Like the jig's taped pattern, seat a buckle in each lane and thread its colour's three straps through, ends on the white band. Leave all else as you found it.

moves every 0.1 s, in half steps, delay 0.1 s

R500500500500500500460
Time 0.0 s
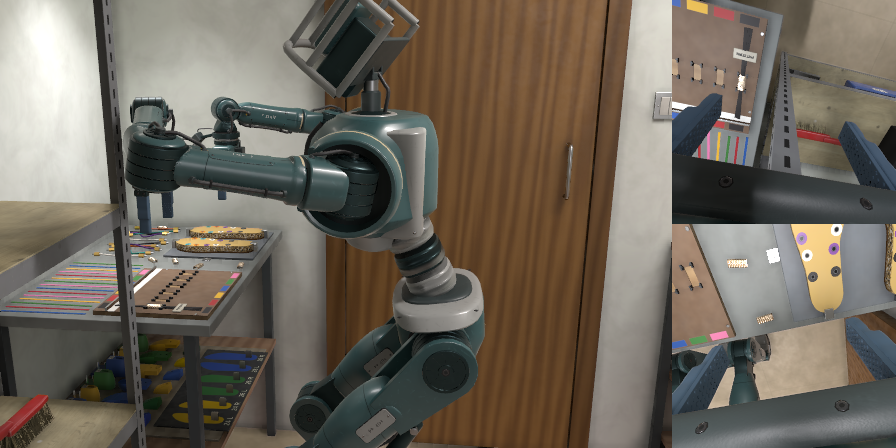C515 R430600704500600500512500599110e499560729 L412590593500600500487500401110e431546520

R498502499500504500460 L507500498
R497508497500512500460 L516500494
R493516494500524500460 L530500488
R488524492500534500460 L542500483
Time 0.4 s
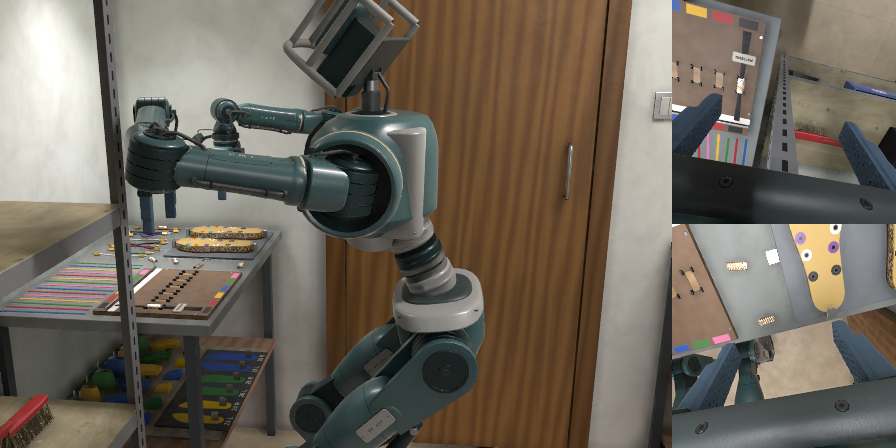C515 R429602703500600500518500598082e499560729 L414590592500600500487500401110e431546520

R484530489500544500460 L542500483
R484536489500550500460 L533500486
R484538489500554500467 L521500493
R482538489500554500500
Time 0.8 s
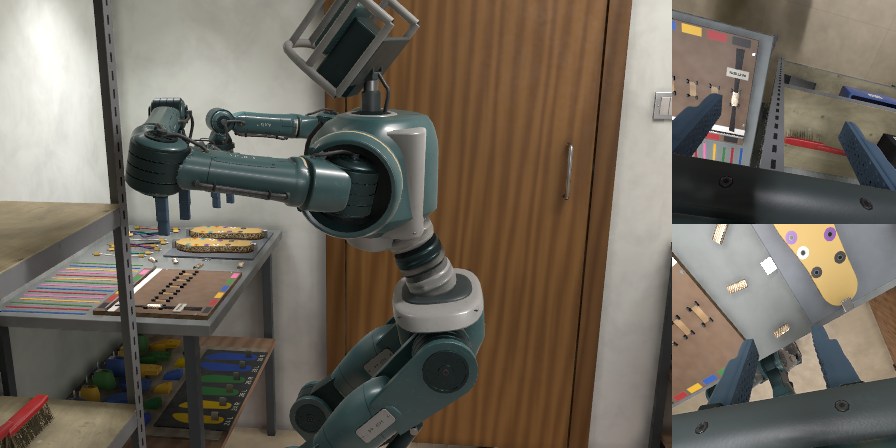C515 R426608701500600500549500587046e496561729 L422590589500600500487500401110e433546515

R483536487500554500500
R483536487500554500500
R482536489499554502500
R482536489499552502500
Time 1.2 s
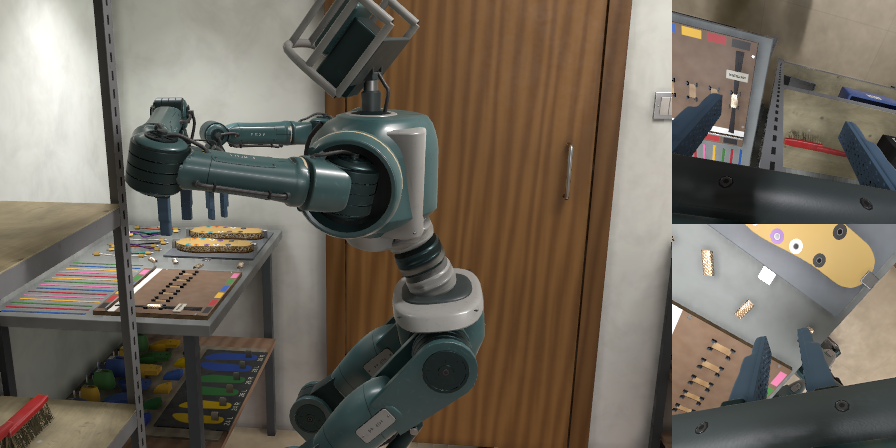C515 R422616699501600500579500561027e493564727 L422590589500600500487500401110e433546515

R483536487500552500500
R483536487500554500500e481504493
R483536487500554500500
R482534489500554500500
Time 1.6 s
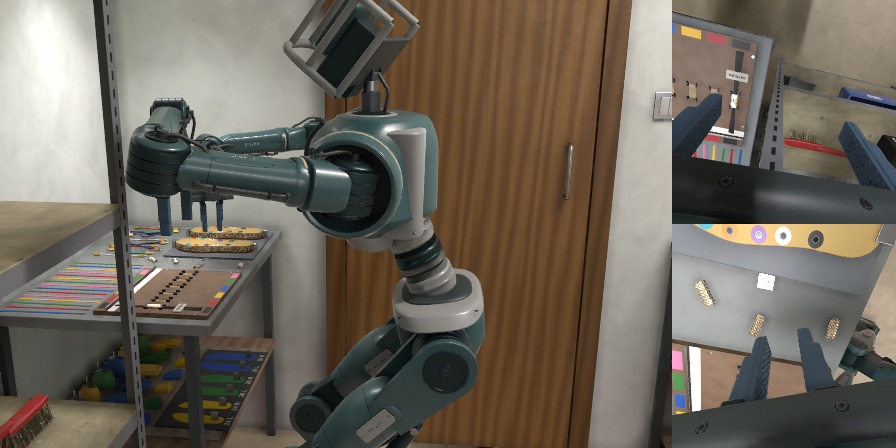C515 R419624696500600500596500527027e489566726 L422590589500600500487500401110e433547515

R481536486500554500500
R477532485500554500500
R476530483500552500500
R476526483502548501500
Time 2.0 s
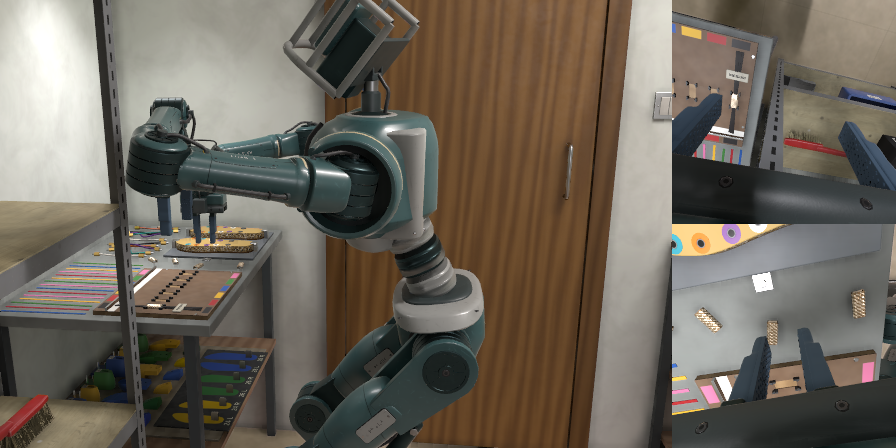C515 R414631693501600500599499488027e484568723 L422590589500600500487500401110e433547515

R479520486502538501500
R486514490499526502500
R491508493499514502500
R497502497500506500500
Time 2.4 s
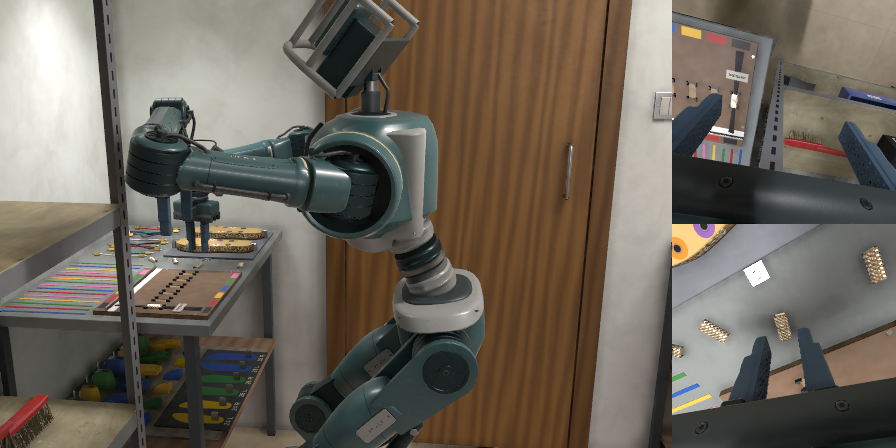C515 R411635690500600500593500463027e479571721 L422590589500600500487500401110e433547515

hold
hold
R499514502500496500494
R501528502500494500500
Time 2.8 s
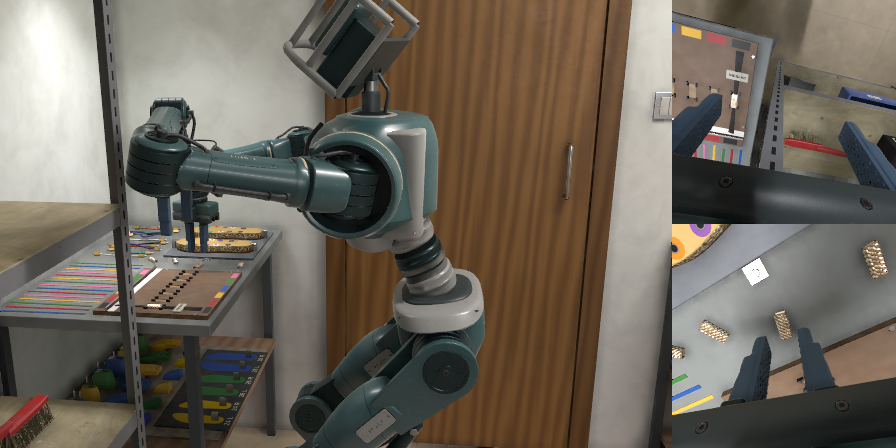C515 R410635690500600500593500462026e479571720 L422590589500600500487500401110e433547515

R502536501500492500500
R502532501500494500500
R500520500499496502500
hold
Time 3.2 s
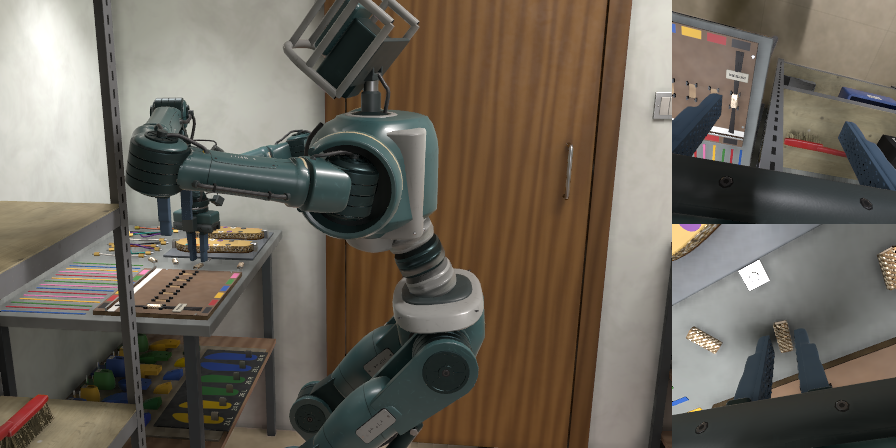C515 R411642690500600500594500467021e479573720 L422590589500600500487500401110e433547515

hold
hold
R500502500
R500506500
R500510500
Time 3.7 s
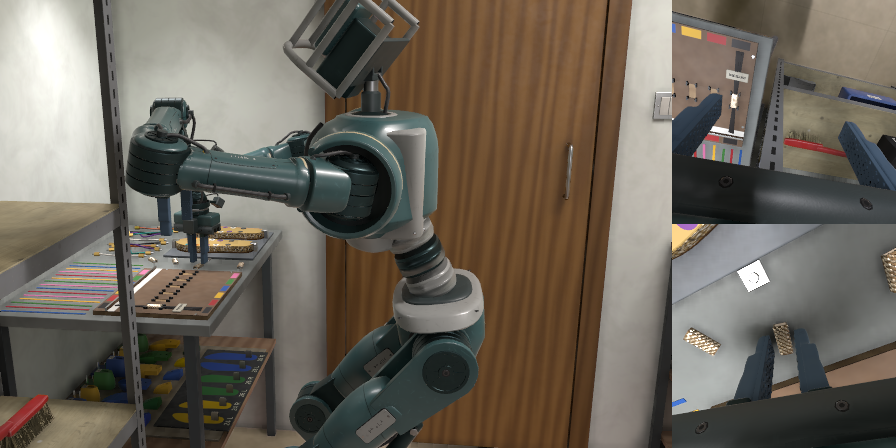C515 R411643690500600500594500467021e479574720 L422590589500600500487500401110e433547515

R500510500
R500510500
R500510500
R500512500
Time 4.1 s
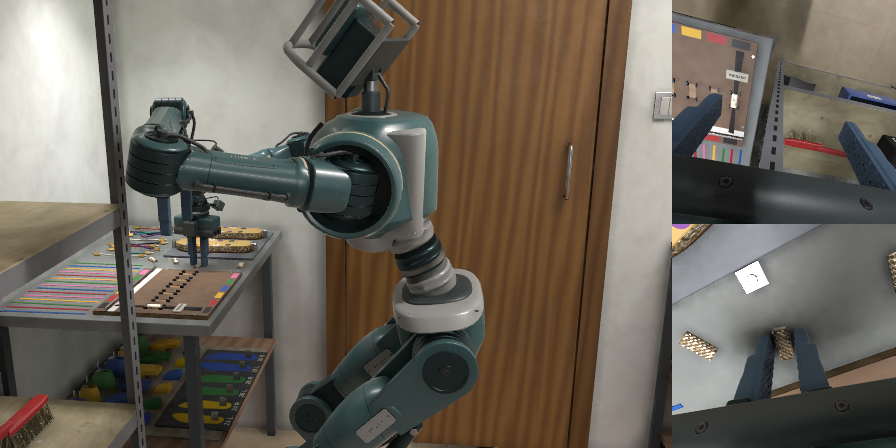C515 R411645690500600500594500467021e479574720 L422590589500600500487500401110e433547515

R500512500
R500508500
R500500500
hold
hold
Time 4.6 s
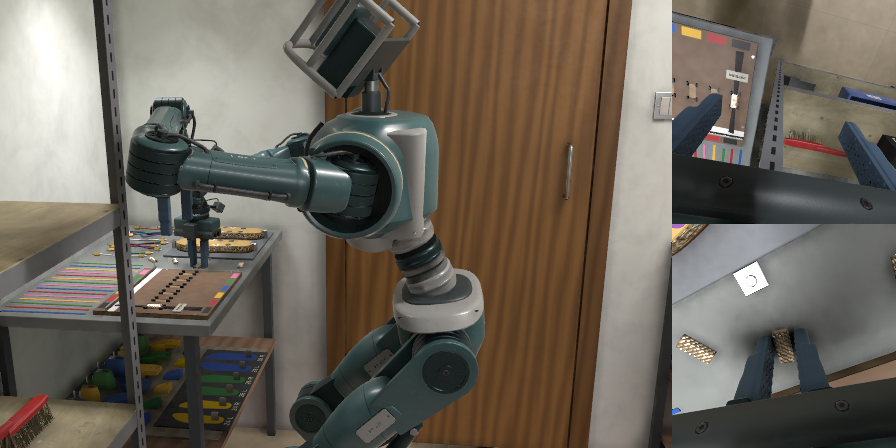C515 R411646690500600500594500467021e479575719 L422590589500600500487500401110e433547515

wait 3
R501498498
R499496498501500498489
R498494499
hold
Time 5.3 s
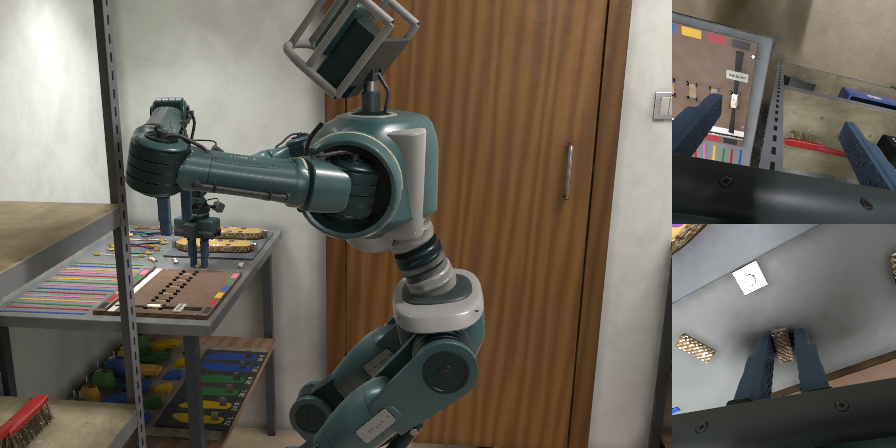C515 R411645690500600500594500467019e479575719 L422590589500600500487500401110e433547515

hold
hold
R500500500500500500496
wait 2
R501484498500498500500
R500466494500496500500
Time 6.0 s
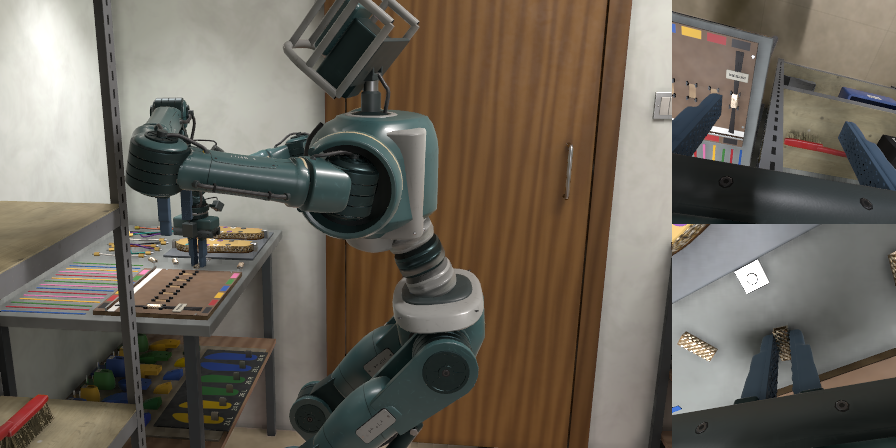C515 R410645690501600500594499467013e478575719 L422590589500600500487500401110e433547515

R497462482500486500500
R495470467500474500500
R492476448500460500500
R491480437500450500500
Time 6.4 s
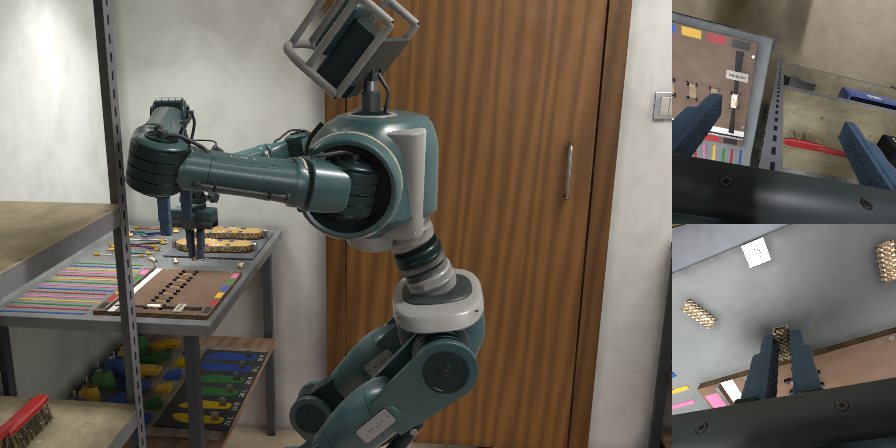C515 R410638685500600500598500480013e477573719 L422590589500600500487500401110e433547515

R490488433500446500500
R492496433500446500500
R489500435500446500500
R490500433500446500500
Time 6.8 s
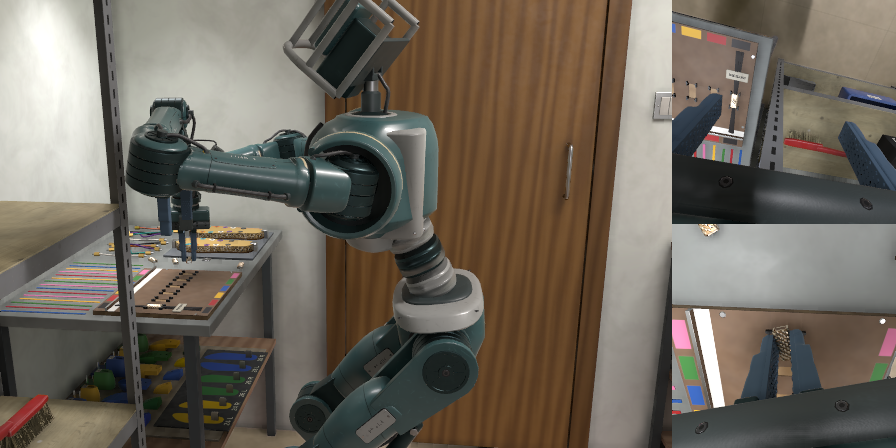C515 R408635671500600500598500520013e471572714 L422590589500600500487500401110e433547515

R490500433500446500500
R492500433500444500500
R489500435498444499500
R490500433498446499500
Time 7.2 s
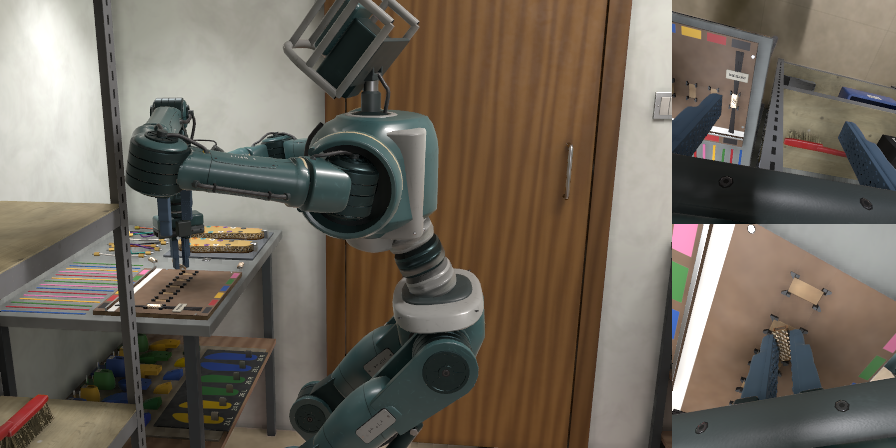C515 R406635657500600501582499557013e463573707 L422590589500600500487500401110e433547515

R492500433500446500500
R492500433500444500500
R489500435500446500500
R490502433500446500500
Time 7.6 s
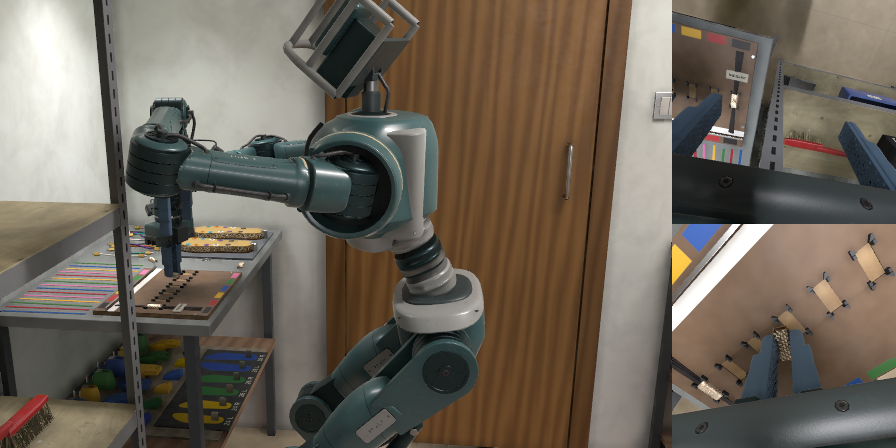C515 R404635643501600500553500585013e456574699 L422590589500600500487500401110e433547515

R490508431499448502500
R492514431499452502500
R493518444500464500500
R494516461500478500500
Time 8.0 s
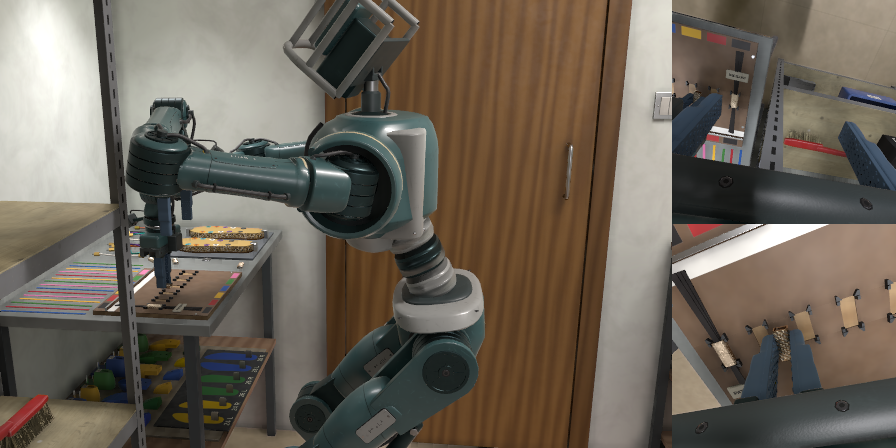C515 R402637628500600500519500598013e450574688 L422590589500600500487500401110e433547515

R497510481498488499500
hold
R500500500500500500500
hold
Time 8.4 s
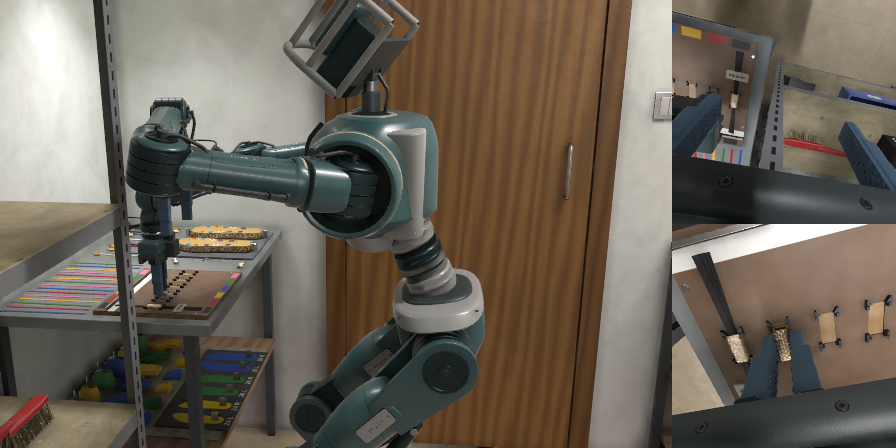C515 R402639625500600500512500599013e448576684 L422590589500600500487500401110e433547515

hold
R501502496
R502504494
R501508496
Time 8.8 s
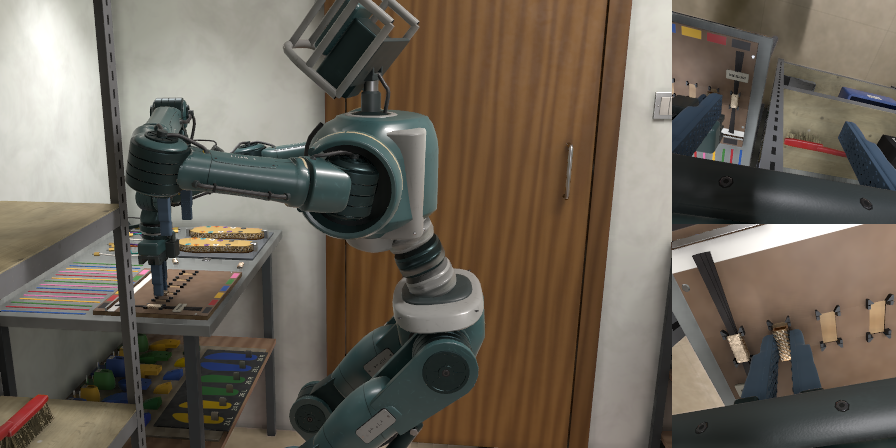C515 R402639624500600500512500599013e448576684 L422590589500600500487500401110e433547515

R501510498
R500512500
R500512500
R500512500
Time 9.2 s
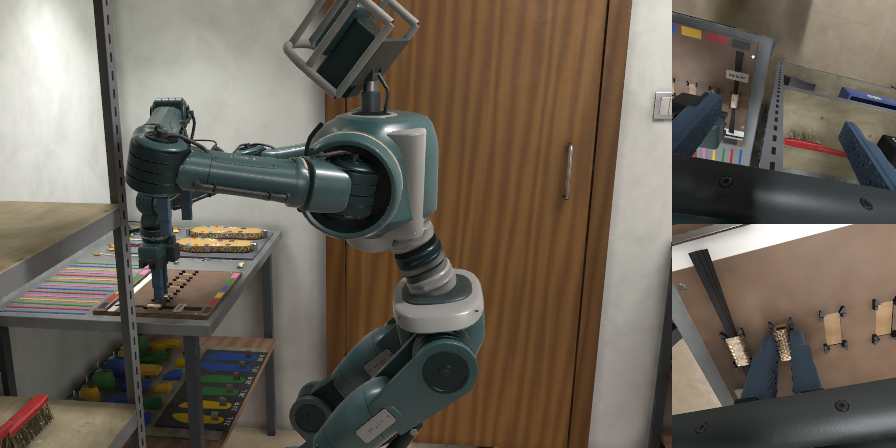C515 R402642624500600500512500599013e448577683 L422590589500600500487500401110e433547515

R500512500
R500512500
R500514500
R500500500
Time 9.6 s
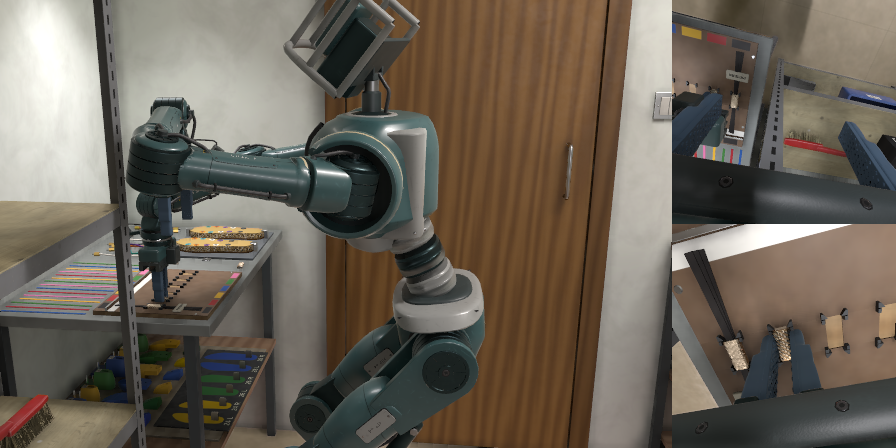C515 R402643624500600500512500599013e448577683 L423590589500600500487500401110e433547515

hold
hold
hold
hold
hold
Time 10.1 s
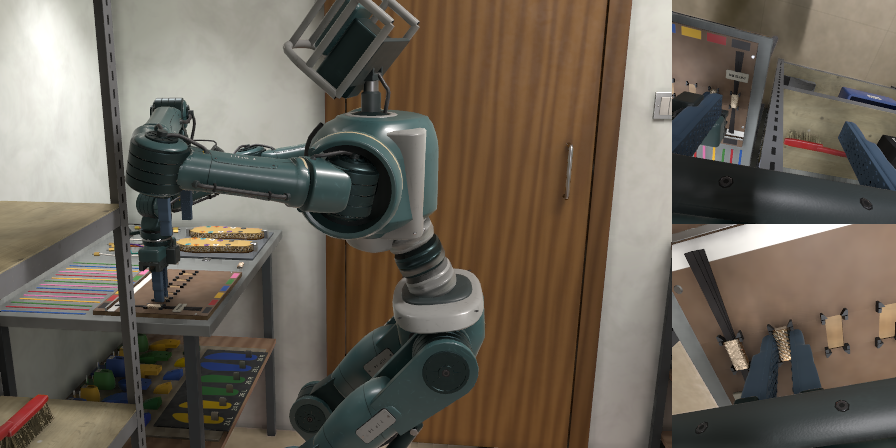C515 R402643624500600500512500599013e448577683 L422590589500600500487500401110e433547515

R500500500500500500510
R500500500500500500507
hold
hold
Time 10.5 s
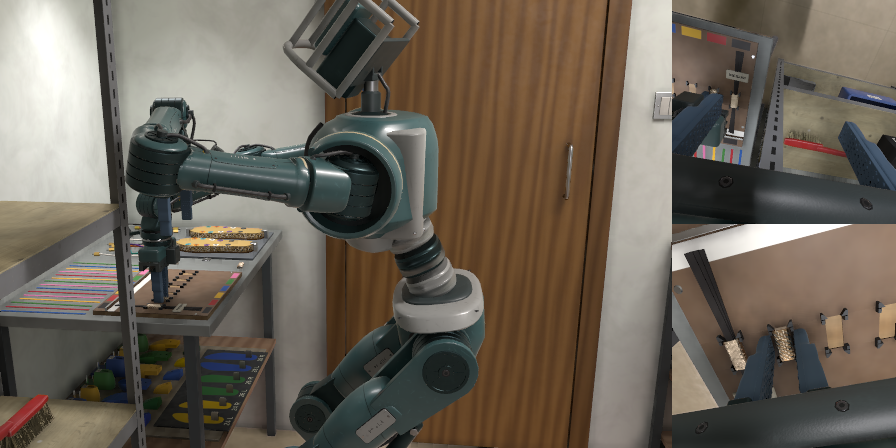C515 R402643624500600500512500599020e448577683 L422590589500600500487500401110e433547515

R500494500
R501476502500502500500
R502462507500504500507
R506464514500508500500
R512476522500514500500
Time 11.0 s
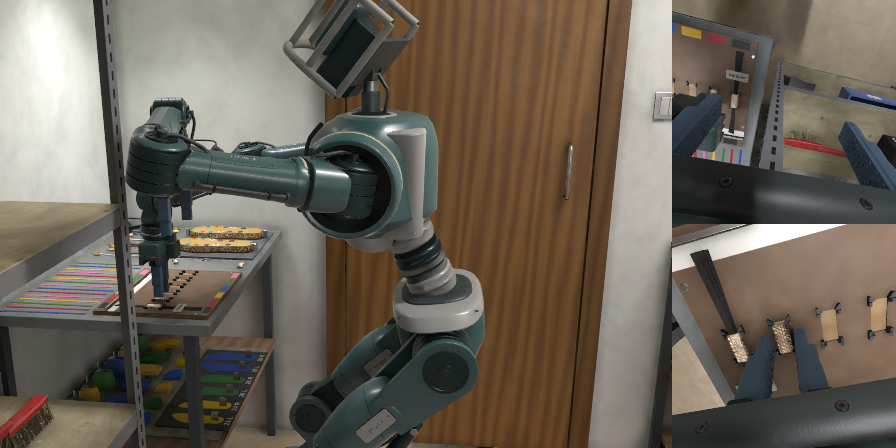C515 R402638624500600500514500599024e448575684 L422590589500600500487500401110e433547515

R518484530500520500500
R525488544500528500500
R534490564500540500500
R542492578500550500500
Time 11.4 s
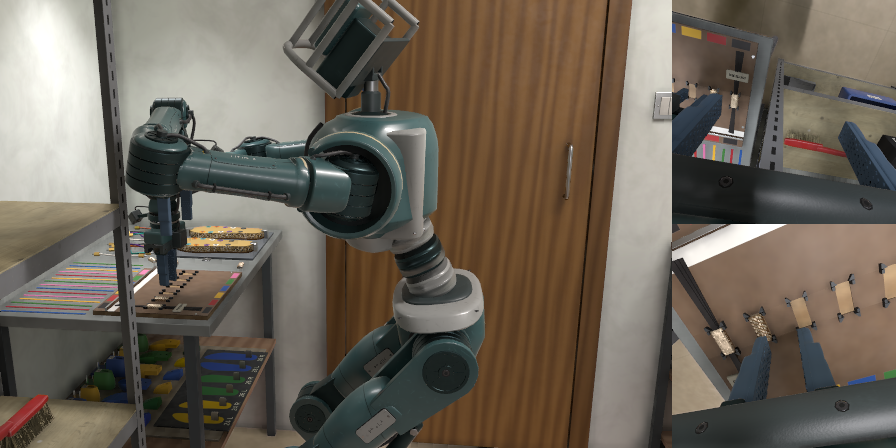C515 R406634631500600500528500596027e451573691 L422590589500600500487500401110e433547515

R547496584501554498500
R548498586501556498500
R550500589500558500500
R550500589500558500500
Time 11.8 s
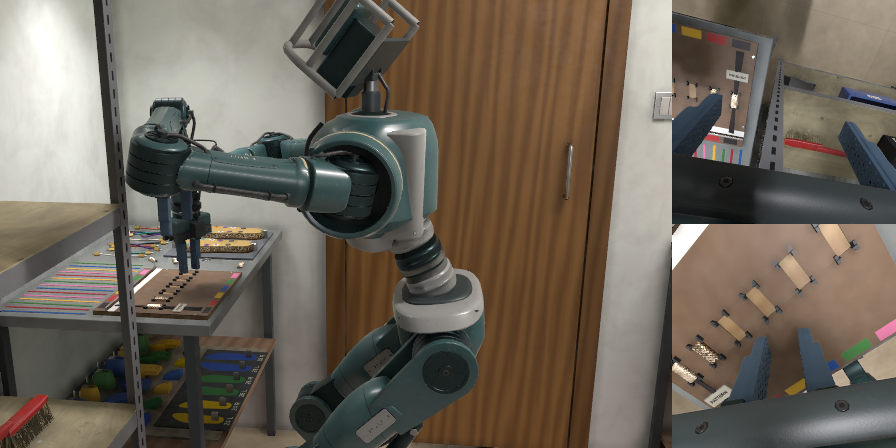C515 R415633648500600500562500579027e463573707 L422590589500600500487500401110e433547515

R548500586500558500500
R546500586500558500500
R548500588501556498500
R550502589501556498500
